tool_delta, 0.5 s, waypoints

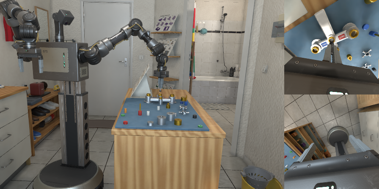R -612 148 1250, 0 100 0, -98 0 20, 110. L 148 294 1684, 0 100 0, 77 0 -63, 6. Base. Camera 1292, 1 21 98, 100 -3 0

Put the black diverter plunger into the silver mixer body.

R500500500 L502499510500500500494 B500500500
